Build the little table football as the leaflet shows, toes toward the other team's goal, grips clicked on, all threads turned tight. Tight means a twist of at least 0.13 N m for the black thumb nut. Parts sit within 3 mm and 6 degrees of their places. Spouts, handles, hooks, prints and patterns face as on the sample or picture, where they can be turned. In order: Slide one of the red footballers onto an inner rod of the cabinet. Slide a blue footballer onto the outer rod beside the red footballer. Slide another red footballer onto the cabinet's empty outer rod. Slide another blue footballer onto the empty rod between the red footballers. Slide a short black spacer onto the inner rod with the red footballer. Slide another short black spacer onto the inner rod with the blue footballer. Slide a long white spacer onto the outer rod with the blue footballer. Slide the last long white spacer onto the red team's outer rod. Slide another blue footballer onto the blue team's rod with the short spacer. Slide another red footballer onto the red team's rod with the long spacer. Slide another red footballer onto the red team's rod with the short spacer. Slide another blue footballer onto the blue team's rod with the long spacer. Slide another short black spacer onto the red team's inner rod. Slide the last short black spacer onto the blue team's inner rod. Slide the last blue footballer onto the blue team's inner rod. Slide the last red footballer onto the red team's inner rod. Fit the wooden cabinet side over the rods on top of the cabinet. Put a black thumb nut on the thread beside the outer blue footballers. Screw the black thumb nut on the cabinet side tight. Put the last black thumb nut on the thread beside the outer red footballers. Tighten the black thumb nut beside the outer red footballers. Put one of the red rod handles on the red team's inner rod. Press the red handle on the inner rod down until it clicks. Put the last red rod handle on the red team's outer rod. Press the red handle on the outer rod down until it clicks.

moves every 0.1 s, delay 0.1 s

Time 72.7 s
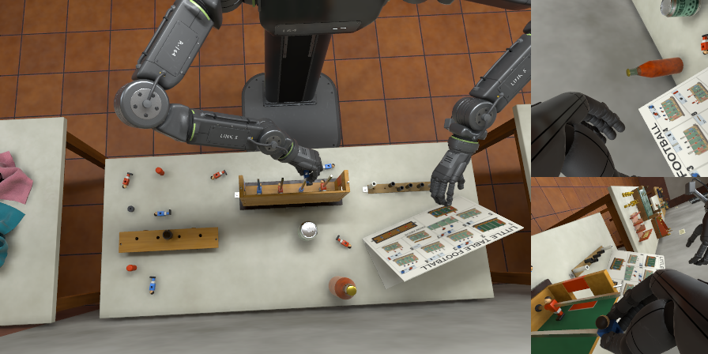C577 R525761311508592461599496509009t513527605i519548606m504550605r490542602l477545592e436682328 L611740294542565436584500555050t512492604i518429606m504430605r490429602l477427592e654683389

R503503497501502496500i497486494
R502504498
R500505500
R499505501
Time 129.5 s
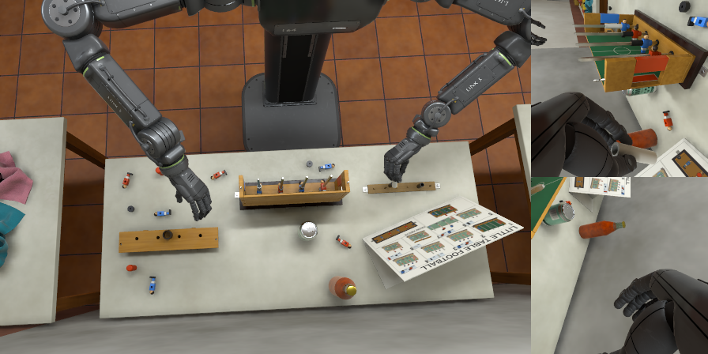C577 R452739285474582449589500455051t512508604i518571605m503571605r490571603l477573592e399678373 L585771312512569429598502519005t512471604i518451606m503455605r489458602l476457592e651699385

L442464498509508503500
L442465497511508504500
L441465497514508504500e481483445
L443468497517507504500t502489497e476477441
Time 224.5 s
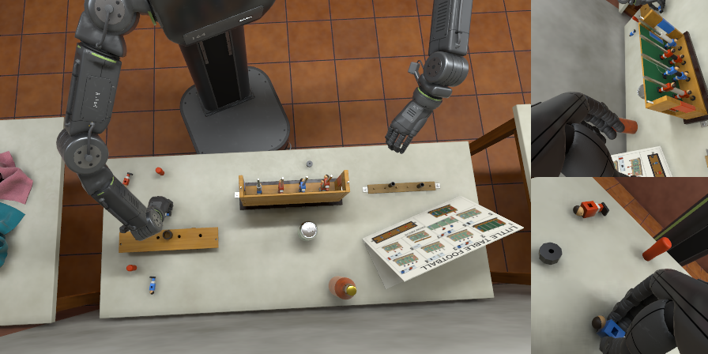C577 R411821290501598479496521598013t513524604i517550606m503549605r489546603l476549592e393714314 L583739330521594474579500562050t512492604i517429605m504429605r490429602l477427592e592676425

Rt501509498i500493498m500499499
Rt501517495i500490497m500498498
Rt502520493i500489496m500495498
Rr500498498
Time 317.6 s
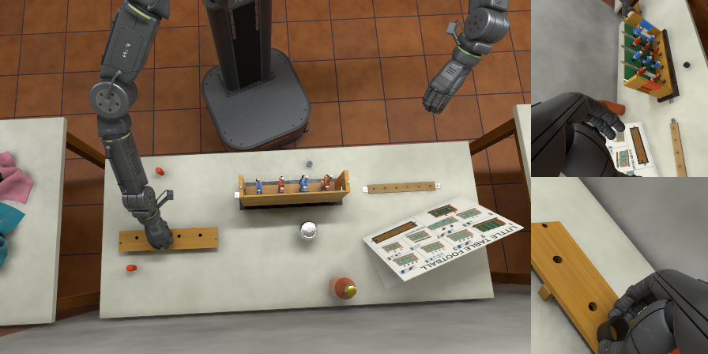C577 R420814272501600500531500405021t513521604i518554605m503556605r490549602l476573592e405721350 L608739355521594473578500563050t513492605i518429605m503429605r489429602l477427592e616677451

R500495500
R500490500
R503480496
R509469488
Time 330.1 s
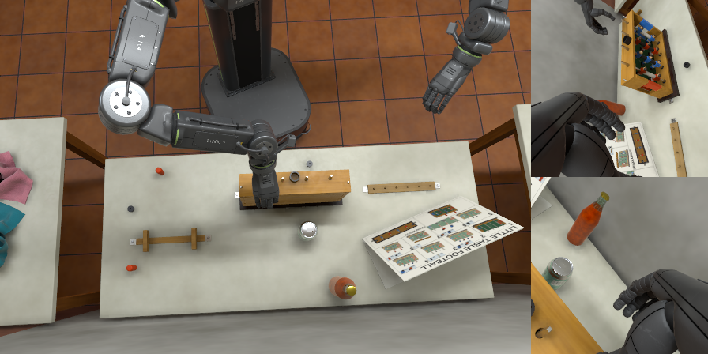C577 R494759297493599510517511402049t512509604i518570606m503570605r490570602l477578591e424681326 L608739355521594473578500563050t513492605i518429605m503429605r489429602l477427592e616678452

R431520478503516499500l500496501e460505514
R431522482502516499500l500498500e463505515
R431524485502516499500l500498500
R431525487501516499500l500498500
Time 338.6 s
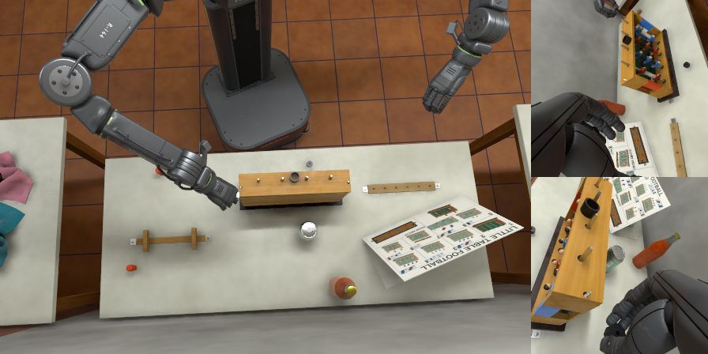C577 R471764298488599501592512463012t512524605i517548606m503551605r489544602l477545592e399681338 L608739355521594473578500563050t513492605i518429605m503429605r489429602l477427592e616677451

R517489508500475497500
R515491508500475497500
R513494509501476497500
R511496509501476496500
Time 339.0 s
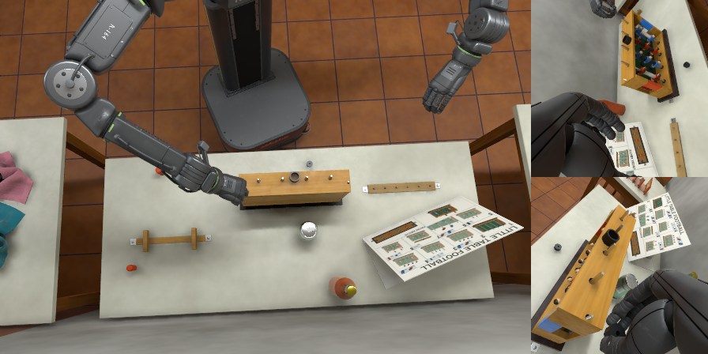C577 R477761300491600498599509491012t512524605i517548606m503551605r489544602l477545592e401682336 L608739355521594473578500563050t513492605i518429605m503429605r489429602l477427592e616677451

R509499509501476496500
R507502507501476495500t502512497i500493497
R504506507502477495500t502514496i500492497
R502510505502480496500t502515496m501495498
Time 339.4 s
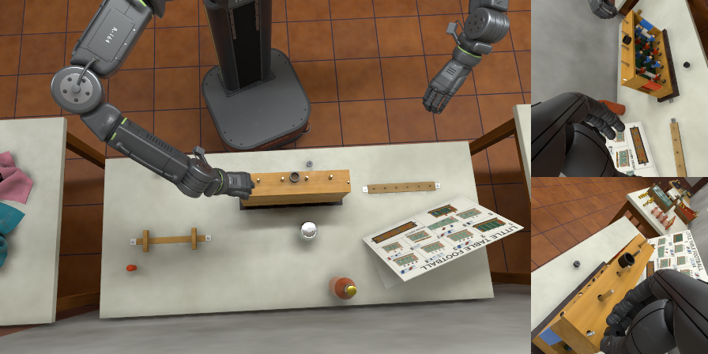C577 R480761302496600498598504518012t513525605i518547605m503551605r489544602l477545592e404686335 L608739355521594473578500563050t513492605i518429605m503429605r489429602l477427592e616677451

R501512504502485496500t501515495i499491497m501493497r500499500
R500509502t501512497i499493498l500499500
R499504501501496499500t501510497i499494498
R499501501r500499500
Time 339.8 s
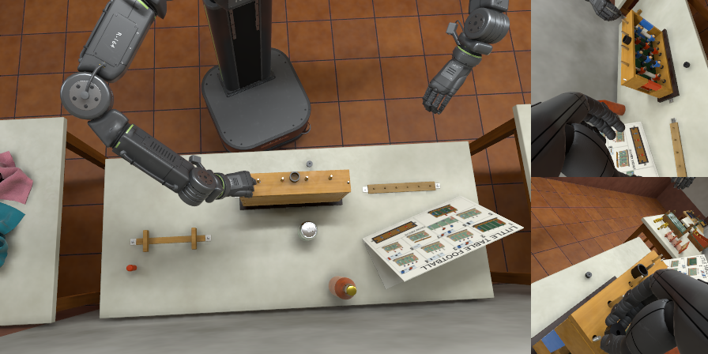C577 R480765303500600500595500531011t513525604i518546605m503551606r489543602l477544592e406689335 L608739355521594473578500563050t513492605i518429605m503429605r489429602l477427592e616677451

Ri499495498m500493497
hold
hold
R499500501500500499500
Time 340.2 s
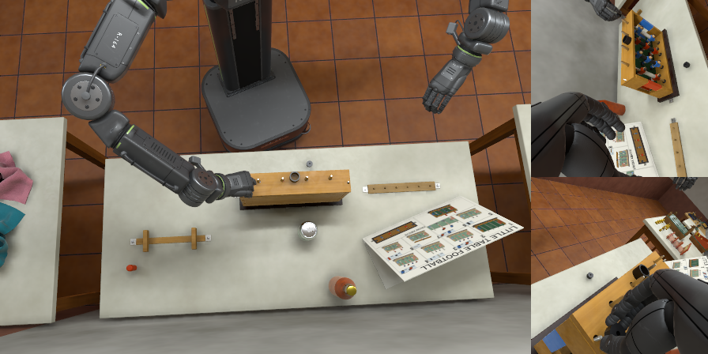C577 R480765303499600500595501531011t513525604i518546605m503551605r489542602l477544592e406689334 L608739355521594473578500563050t513492605i518429605m503429605r489429602l477427592e616677451

R498502502501500498500
R497503503502500498500
R496504504503500498500e500502500
R497504504503500498500e502502499
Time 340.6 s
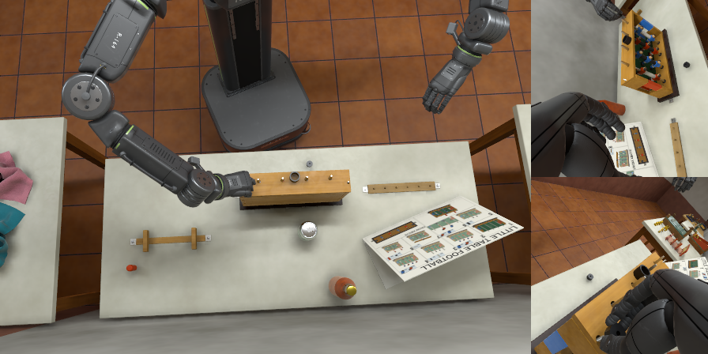C577 R480766304501600502595499531011t513525604i518546605m503551605r489542602l477544592e406690335 L608739355521594473578500563050t513492605i518429605m503429605r489429602l477427592e616677451

R498503502
R500503501
hold
R501502500
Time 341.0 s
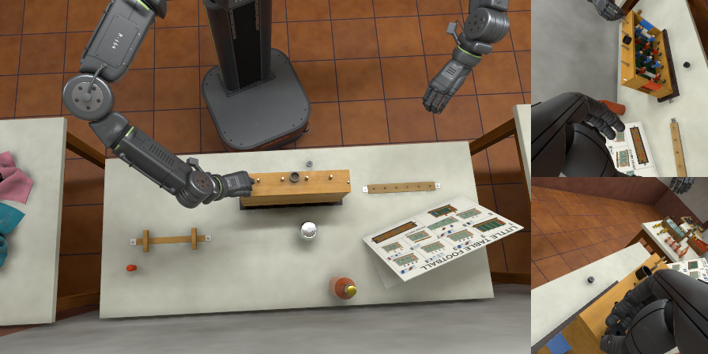C577 R479767304503600504595496531011t513525604i518546605m503551605r489542602l477544592e406690335 L608739355521594473578500563050t513492605i518429605m503429605r489429602l477427592e616677451

R501502500
R501503501
R499503501
R498504501
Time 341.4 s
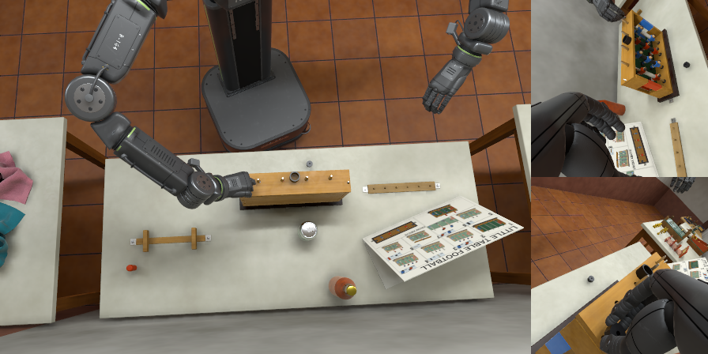C577 R480768304503600504595496531011t513525604i518546605m503551605r489542602l477544592e407691334 L608739355521594473578500563050t513492605i518429605m503429605r489429602l477427592e616677451

R498504501
R499504501
R500503501t500510497
R500503501
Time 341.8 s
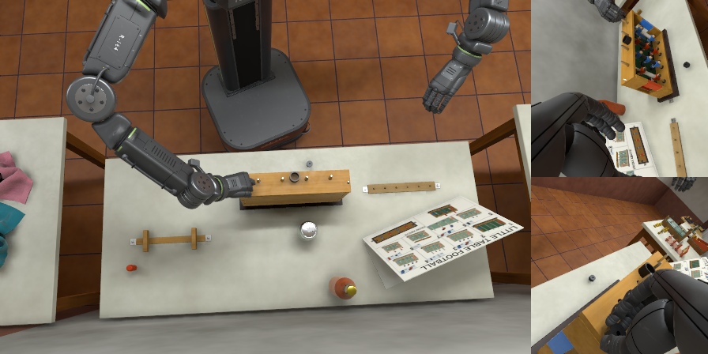C577 R479769304503600504595496531011t513525604i518546605m503551605r489542602l477544592e407692334 L608739355521594473578500563050t513492605i518429605m503429605r489429602l477427592e616677451

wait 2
Rt500513497i499494498m501493497
Rt500514496i499493497m501492497
Rt500515496
R499500500500503500500
R499501500500519501500
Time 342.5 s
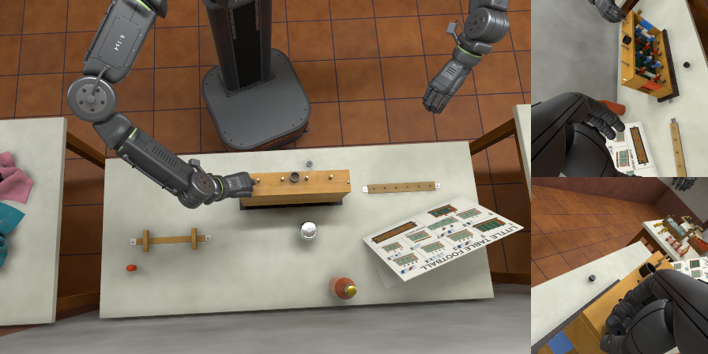C577 R480770304503600504595496531010t513525605i518545605m503551605r489542602l477544592e407692334 L608739356521594473578500563050t513492605i518429605m503429605r489429602l477427592e616677451

R499501500501537502500e485487506
R499501500501543502500
R498501500501540501500
R498501500501535500500
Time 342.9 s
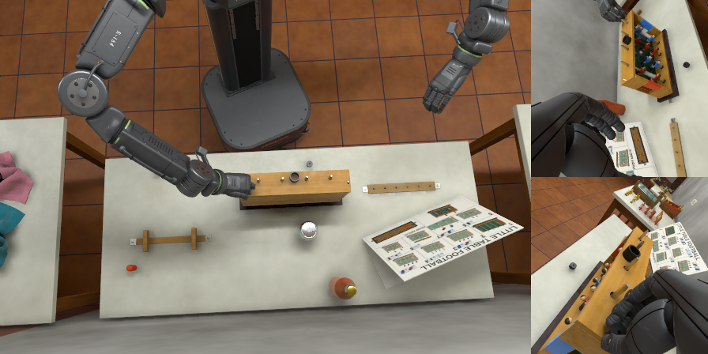C577 R480770304501600504600499496010t512526604i518546605m503552606r489542602l477544592e403689336 L608739356521594473578500563050t513492605i518429605m503429605r489429602l477427592e616677451

R498501501501532500500
R498501502501531500500
R498501502501531501500t501512496i499491497e492508506
R498501502501532501500
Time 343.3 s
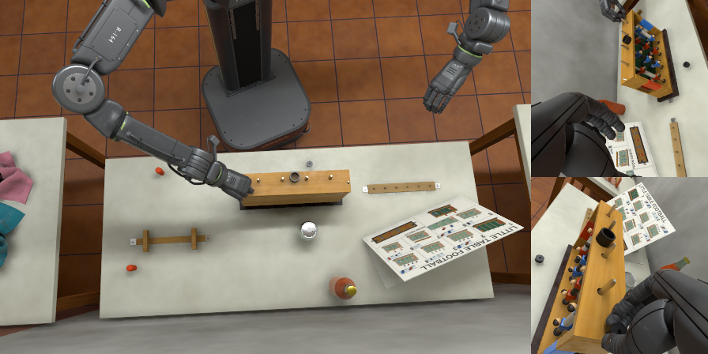C577 R480770304502600504590500457010t511527604i518546605m503553606r489542602l477544592e402683336 L609739356521594473578500563050t513492605i518429605m503429605r489429602l477427592e616677451

R497501501501536501500
R496501500501545502500
R496500500500548501500
R496500500500537501500t503509498i499493497m501489496
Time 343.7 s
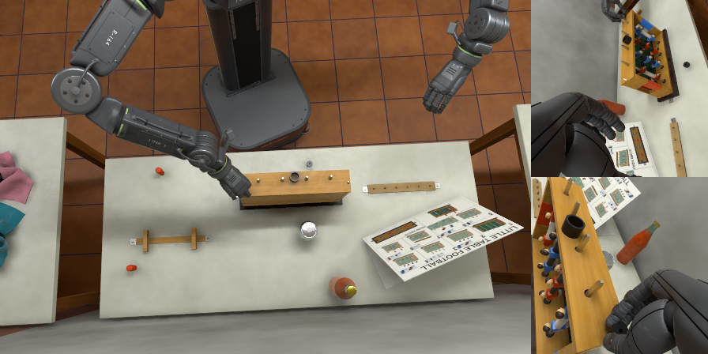C577 R481770304502600505568503426009t511528604i518546605m503555606r489542602l477544592e399689338 L608739356521594473578500563050t513492605i518429605m503429605r489429602l477427592e616677451

hold
Ri499492497m501487495
Rt501509497m501486494
R495501502500501500500
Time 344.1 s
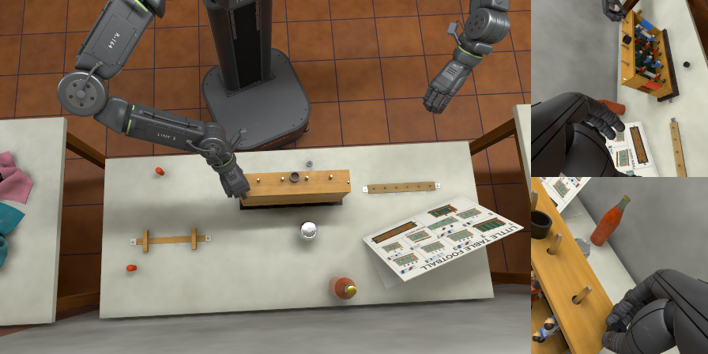C577 R481770304503600504548502412009t513529604i518547606m503554606r489542602l477544592e400693339 L609739355521594473578500563050t513492605i518429605m503429605r489429602l477427592e616677451

Rt500508497i499490496m500488495
hold
R498499501500500500500
Rm502487495
Rm502486494
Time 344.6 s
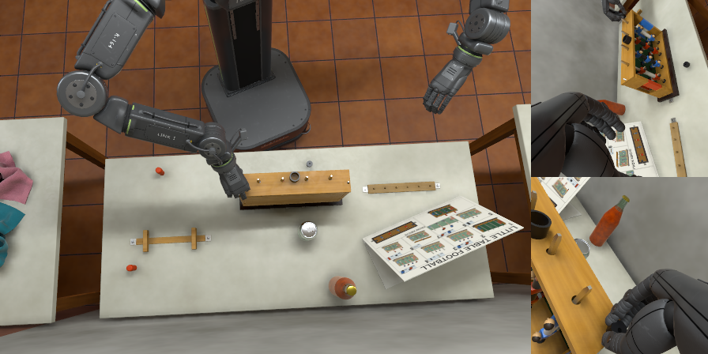C577 R481770304503600504548502412009t513529604i519546606m502554606r489542602l477544592e400694339 L609739355521594473578500563050t513492605i518429605m503429605r489429602l477427592e616677451

hold
Rt500509497i498492497m501488495
Rt500505499i499496499m500494498
Rt500501500i501500500m500500501
Rt500499500i501501500m500501500r500501500l500501500
Rt500498500i500501500m500501500r500502500l500502500
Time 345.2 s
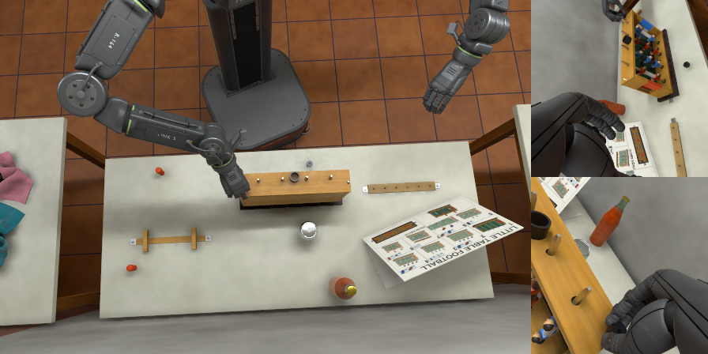C577 R481769304503600504548502412011t513527604i519548606m503555607r489542602l477544592e400694339 L608739355521594473578500563050t513492605i518429605m503429605r489429602l477427592e616677451

Rt500497500i499501499m500501499r500503500l500503500
Rt500497500i499502499m500502499r500504500l500504500
Rt500492500i500512499m500507499r500510500l499511500
Rt500487500i500520498m501513498r500519500l500518501
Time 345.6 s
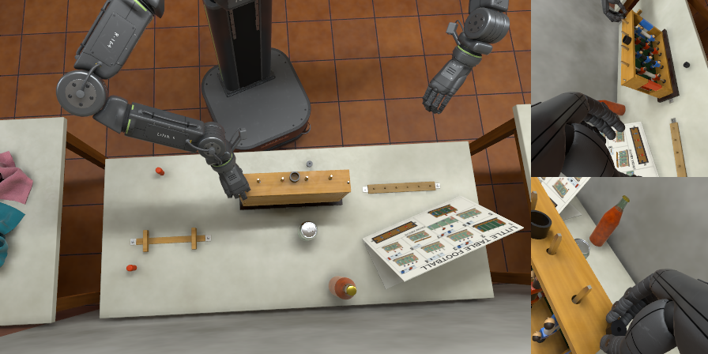C577 R481769304503600504548502412016t513525604i519550606m503557606r489545602l477547591e400694339 L608739356521594473578500563050t513492605i518429605m503429605r489429602l477427592e616677451

Rt500483500i499526498m500516499r500523500l501519501
Rt500482500i498519500m500516500r500523500l501519500
Rt500488500i499509501m500508500r500515500l500515498
Ri500501501m500503500l500509498
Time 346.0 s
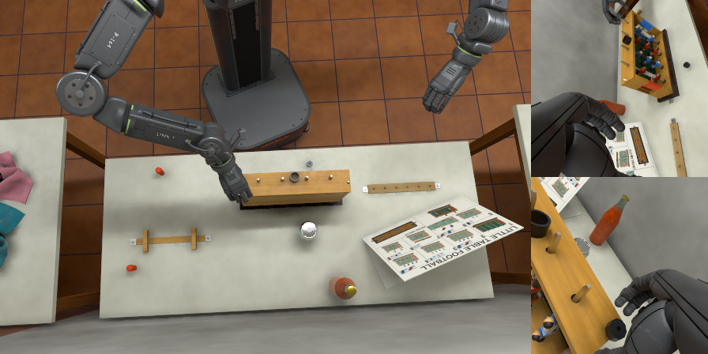C577 R480769304503600504548502412054t513508605i518576604m503574605r489569603l477569593e400694339 L608739355521594473578500563050t513492605i518429605m503429605r489429602l477427592e616677451

hold
Ri500499500
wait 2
R499500501500490500500
R497502502500471500500
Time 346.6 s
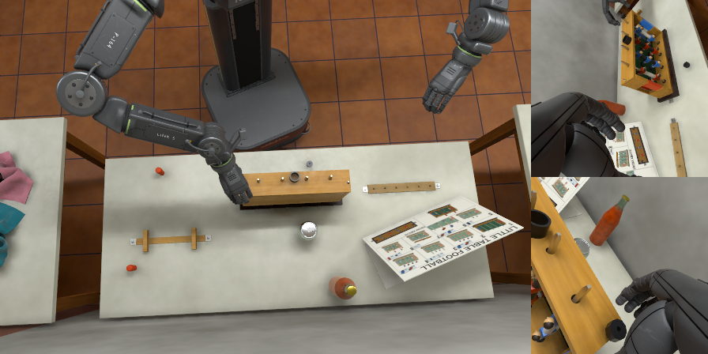C577 R480769304503600504548502412063t513502604i518577605m503577605r489577603l477578591e400694339 L608739355521594473578500563050t513492605i518429605m503429605r489429602l477427592e616677451

R496502502499458499500
R497501501499455498500
R499499501499459497500e508473490
R499498499499463497500e513477488
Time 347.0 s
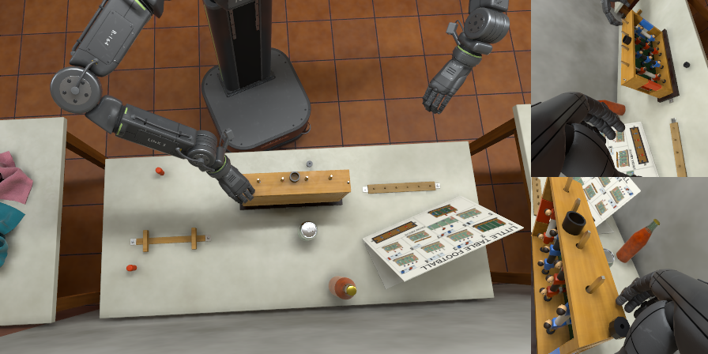C577 R479771305501600505577502436063t513502604i518577605m503577605r489577603l477578591e399690339 L608739355521594473578500563050t513492605i518429605m503429605r489429602l477427592e616677451

R499498497498465498500
R499498497498466498500e505509498
R500498500498465498500
R500498502499460497500
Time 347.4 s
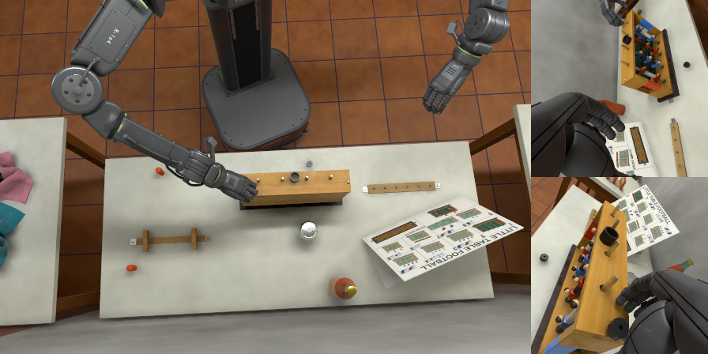C577 R479770304501600504597500476063t513502604i518577605m503577605r489577603l477578591e402687337 L608739355521594473578500563050t513492605i518429605m503429605r489429602l477427592e616677451

R500498502499452497500
R499498501499456497500
R497499499499471498500
R494499497
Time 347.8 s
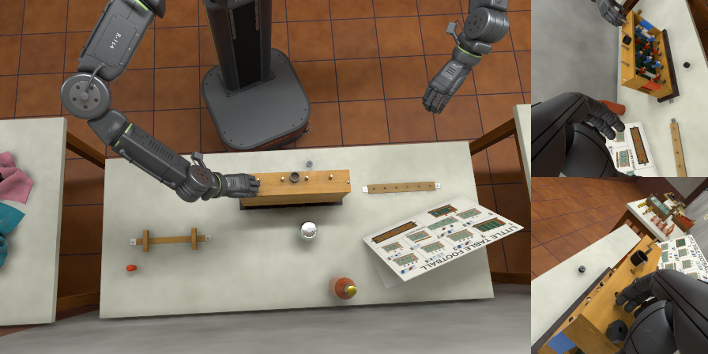C577 R479770304502600504597497525063t513502604i518577605m503577605r489577603l477578591e406693335 L608739355521594473578500563050t513492605i518429605m503429605r489429602l477427592e616677451

R492499497498496501500
R491499496
R491499496498500501500
R491500496498500501500
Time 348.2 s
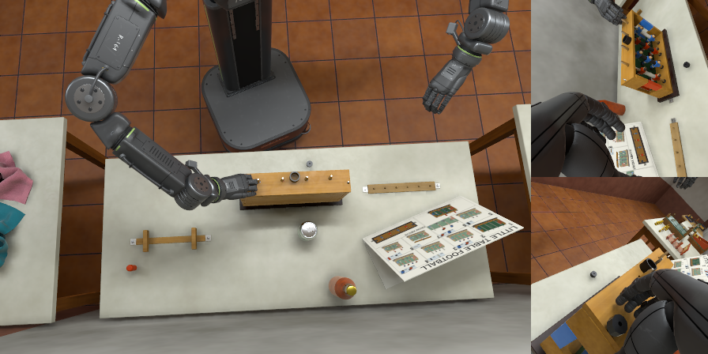C577 R477770303502600502595498531063t513502604i518577605m503577605r489577603l477578591e406693336 L608739356521594473578500563050t513492605i518429605m503429605r489429602l477427592e616677451

R491500496498500501500
R492499493
R495499489
R495499487e507500496
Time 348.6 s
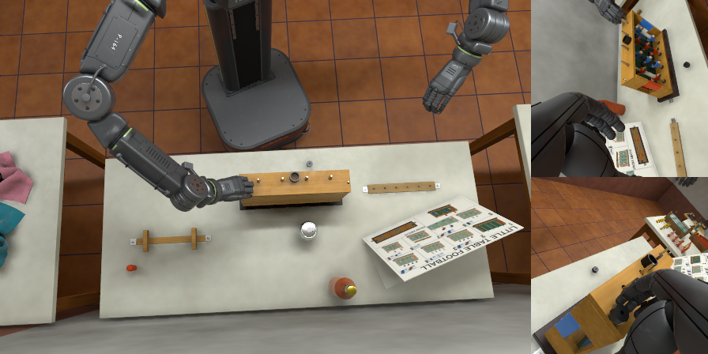C577 R474770301501600500595499531063t513502604i518577605m503577605r489577603l477578591e405693336 L608739355521594473578500563050t513492605i518429605m503429605r489429602l477427592e616677451

R493500486e507499496
R489500489i499496501
R485500495i499494501
R484500502i500493501
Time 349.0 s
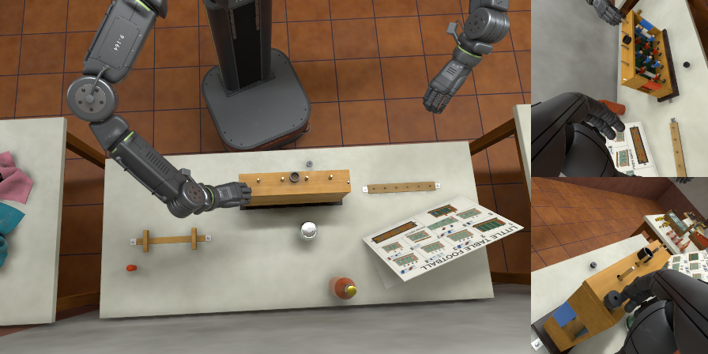C577 R473770297501600500595499531065t513502604i518582605m503577605r489577603l477578591e406693335 L608739355521594473578500563050t513492605i518429605m503429605r489429602l477427592e616677451

R485500509i501492501
R488500515i502492501
R490500519
R493500520
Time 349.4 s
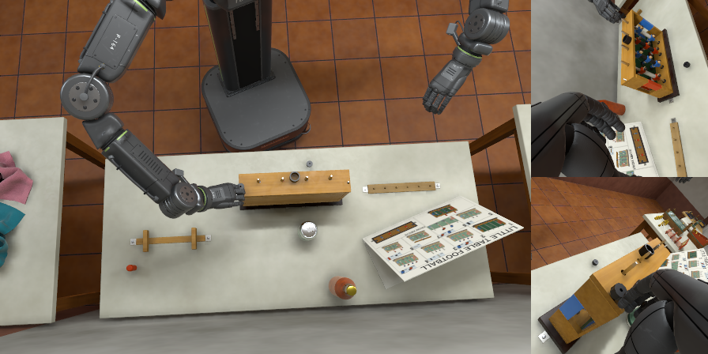C577 R468770298501600500595499530060t513502604i516572606m503577605r489577603l477578591e402692338 L608739355521594473578500563050t513492605i518429605m503429605r489429602l477427592e616677451

R494500519i502503500
R496501520i501504500
R499501520m502506501
R503500517i500502500m502506501
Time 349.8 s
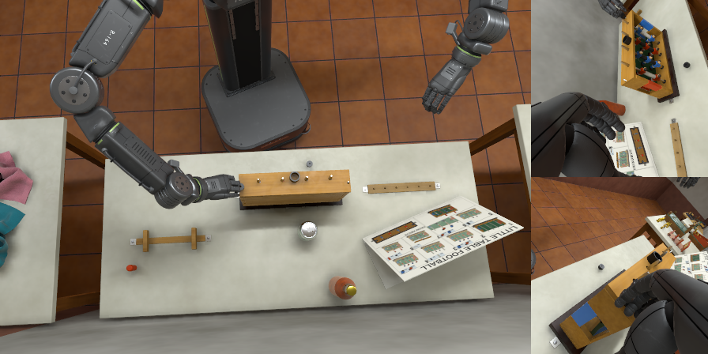C577 R466770303501600500595499530059t513502604i518574606m503573605r489576603l477578591e398692340 L608739355521594473578500563050t513492605i518429605m503429605r489429602l477427592e616677451

R508500515m501502500r501504499
R512500510m500499500r501507499
R515500503r501509499
R516500496r499512500
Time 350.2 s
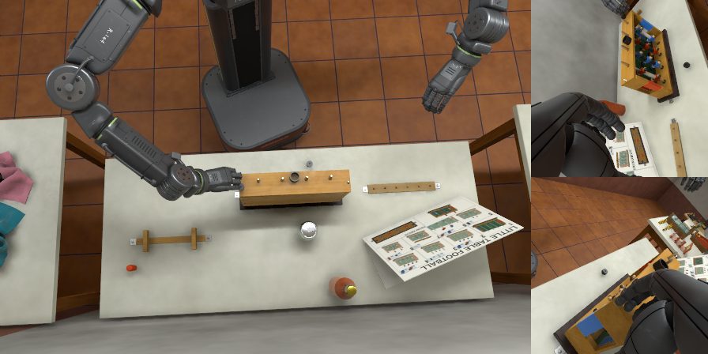C577 R467770308501600500595499531063t513502604i518576606m504578605r491570602l477578591e397691341 L608738355521594473578500563050t513492605i518429605m503429605r489429602l477427592e616677451

R514500489r498512500
R510500485r497509500
R507500484r498502500e513501492
R504499485r499497500e512499492
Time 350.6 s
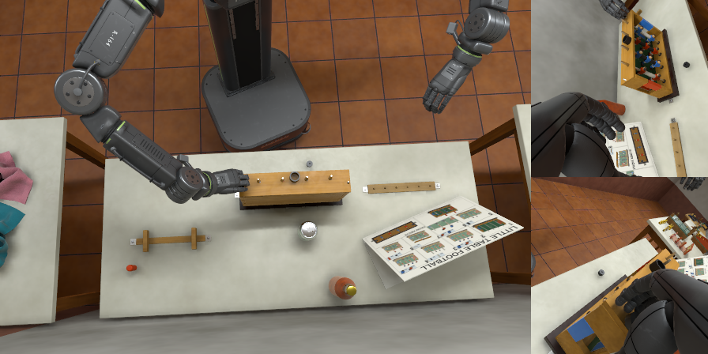C577 R472770305500600501595500531063t513502604i518576606m504578606r490583602l477578591e402693338 L608739355521594473578500563050t513492605i518429605m503429605r489429602l477427592e616677451

R504498484r500494500
R502499485
R500499484m499496499
R494500486i499497500m499499500
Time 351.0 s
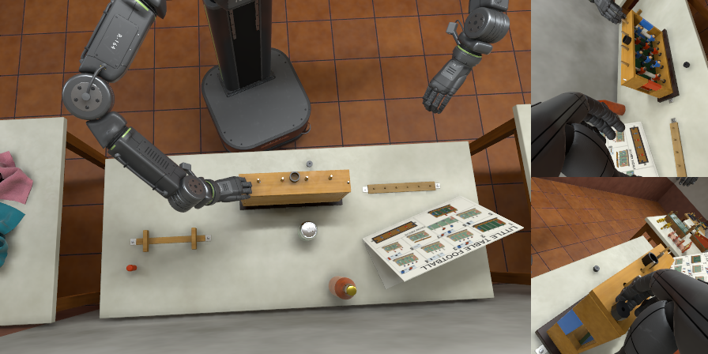C577 R474770299500600500595499532064t513502604i519580605m504577606r490578602l477578591e406693335 L608739356521594473578500563050t513492605i518429605m503429605r489429602l477427592e616677451

R489500489i498495500
R485500496i499494500m500501500
R484500503i500493500
R485500510i501493501
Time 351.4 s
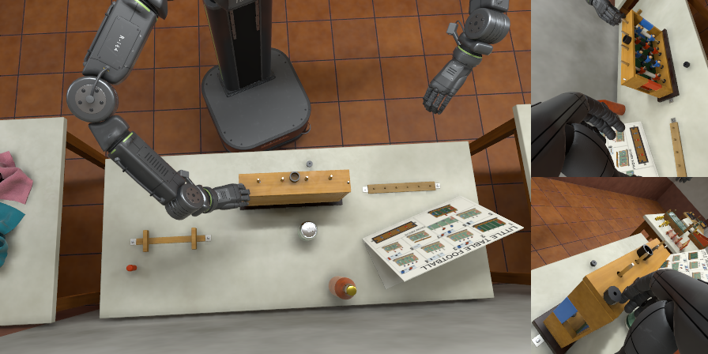C577 R472770296501600500595499531064t513502604i516580605m503577605r490577602l477578591e406693335 L608739355521594473578500563050t513492605i518429605m503429605r489429602l477427592e616677451

R488500516
R491501519i504498501
R494500519i502501500
R495500519i501503500
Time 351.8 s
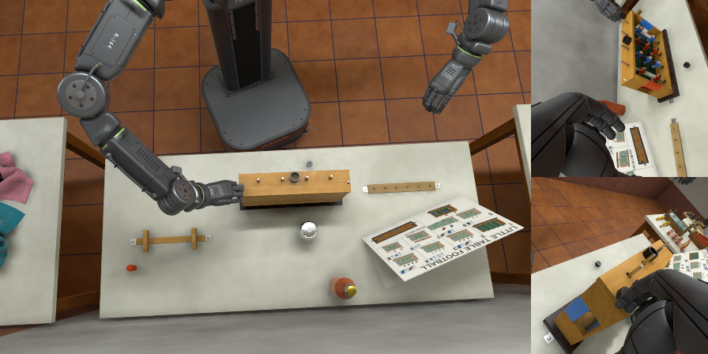C577 R467770299501600500595499531059t513502604i517573606m502574605r490577602l477578591e400692338 L608739355521594473578500563050t513492605i518429605m503429605r489429602l477427592e616677451

R496501520i500503500
R499501519i500503500m502507501
R503501518m502506501
R508500514m501502500
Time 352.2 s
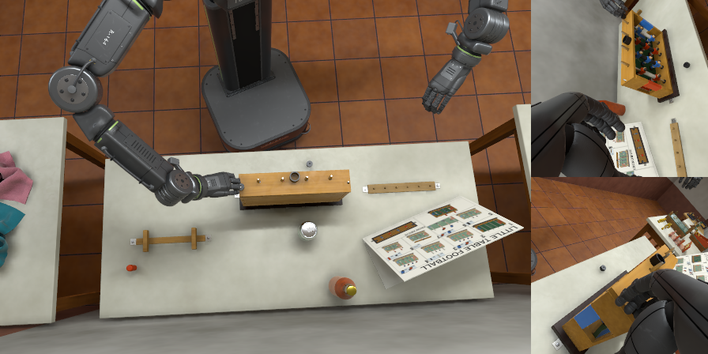C577 R466770305501600500595499531062t513502604i518576606m503577605r489573602l477578591e397692341 L608739355521594473578500563050t513492605i518429605m503429605r489429602l477427592e616677451

R513501510m500499500r500506500
R515500502r500509500
R516500496r499511500e514500490
R513500492r498513500
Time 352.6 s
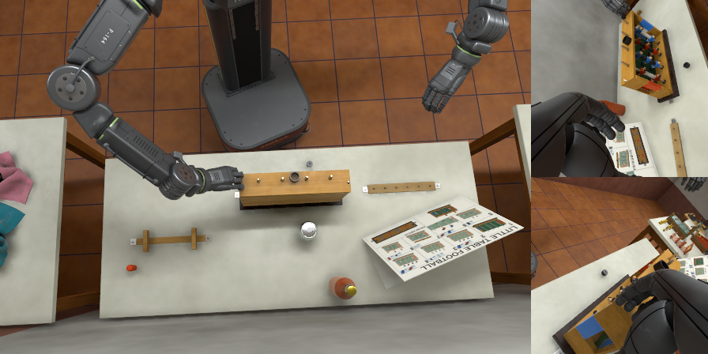C577 R469770308501600500595499531063t513502604i518576606m504577606r492571602l477578591e399692340 L608738356521594473578500563050t513492605i518429605m503429605r489429602l477427592e616677451

Rr497511500
Rr497503500
Rr498498500
Rr499494500
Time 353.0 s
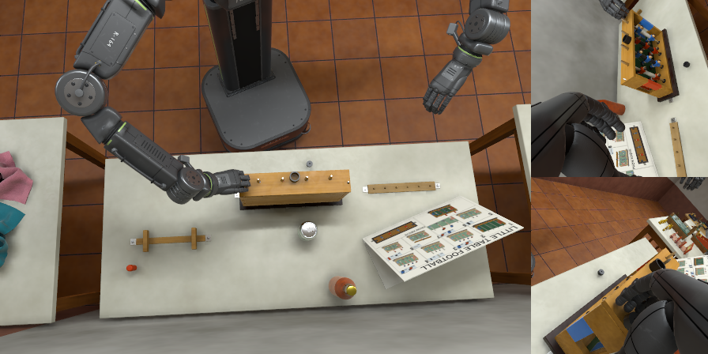C577 R472771306500600501595500531063t513502604i518576606m504577606r490583602l477578591e401692338 L609739355521594474578500563050t513492605i518429605m503429605r489429602l477427592e616677451

Rr500495500
Rr501496500
hold
R500500499r501496500
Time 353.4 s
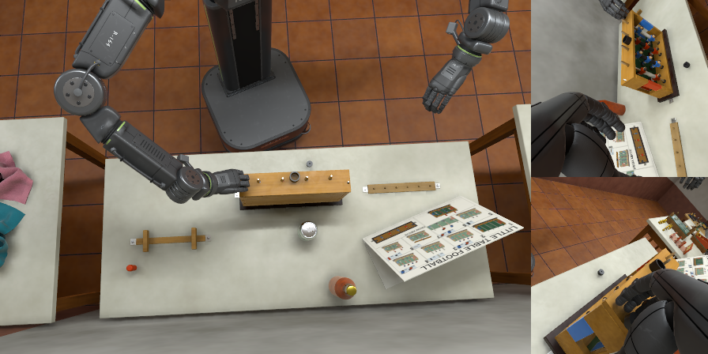C577 R472770306500600500595500531063t513502604i518576606m504577606r489580602l477578591e401692338 L608739356521594473578500563050t513492605i518429605m503429605r489429602l477427592e616677451

R500500497
R500499495r501496501
R501499494r500496501
R501499493r500495501
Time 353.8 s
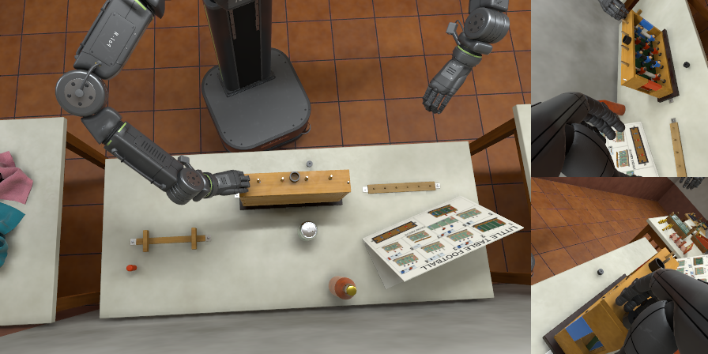C577 R472770305500600500595500531063t513502604i518576606m504578606r490579602l477578591e402692337 L608739356521594473578500563050t513492605i518429605m503429605r489429602l477427592e616677451

R502500493m499498500
R501500493
R501500493r500499500
R501499493m499496499r500502500
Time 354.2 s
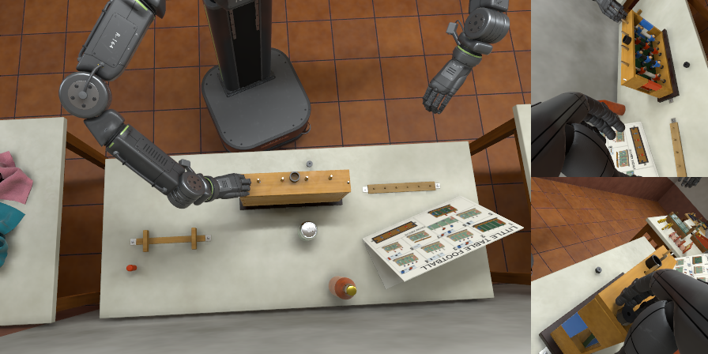C577 R473771303500600500595500531064t513502604i518576606m504580606r490574603l477578591e403692337 L608739356521594473578500563050t513492605i518429605m503429605r489429602l477427592e616677451

R501499493m499495499
R501499493r500502499
R501500493i499498500m500496500
R500500493i499497500
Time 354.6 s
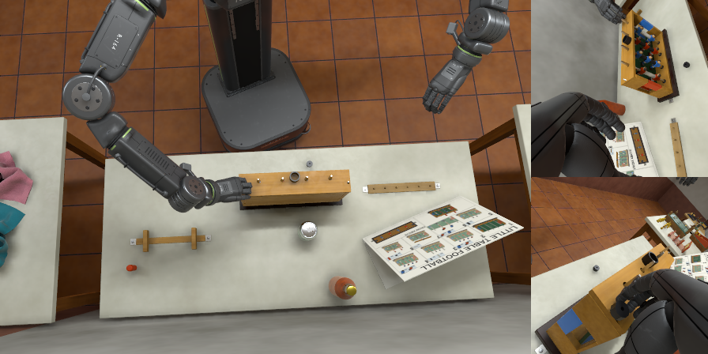C577 R474770300500600500595499531063t513502604i519580605m503576605r490576602l477578591e405693336 L608739356521594473578500563050t513492605i518429605m503429605r489429602l477427592e616677451

R498500493i499495500m500501500
R497500493i498494500
R496500493m500502500
R494500494i498492501
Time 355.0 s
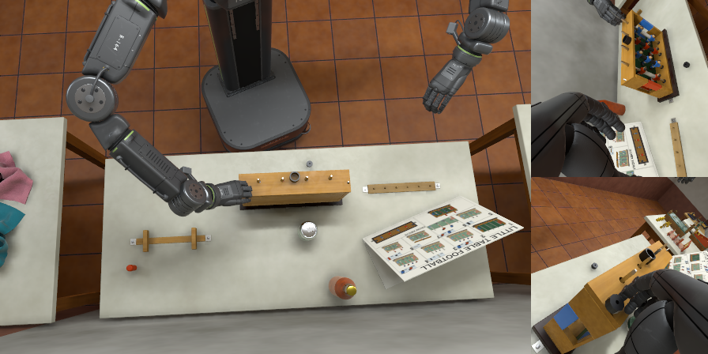C577 R474771298500600500595500531064t513502604i519581605m503575605r490577602l477578591e406694335 L608739356521594473578500563050t513492605i518429605m503429605r489429602l477427592e616677451

R492500496i499491501
R491500498
R491499500i501494501
R491499502
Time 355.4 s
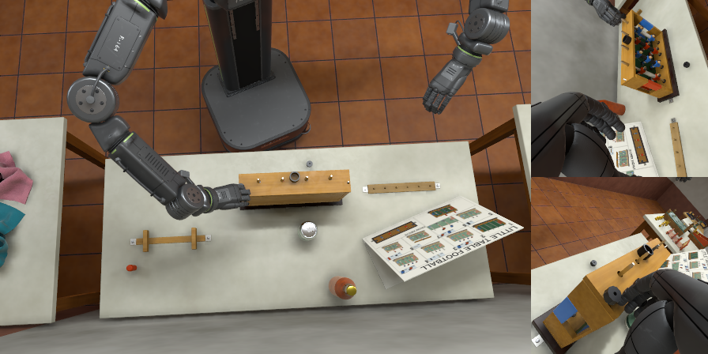C577 R472771296501600500595499531063t513502604i516577605m503576605r490577602l477578591e406694335 L608739355521594473578500563050t513492605i518429605m503429605r489429602l477427592e616677451

R491500504i502494501
R492500505
R493500506
R493500508i503498500
